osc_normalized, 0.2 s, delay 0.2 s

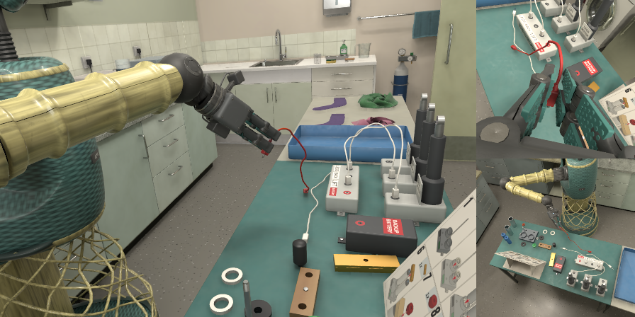R 665 -263 288, 68 31 -66, 42 -91 0, 13. Camera 571 -953 519, 4 93 -36, 99 -8 -9

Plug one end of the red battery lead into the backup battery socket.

[0.153, -0.015, -0.083, 0.035, -0.162, -0.168, 1.00]
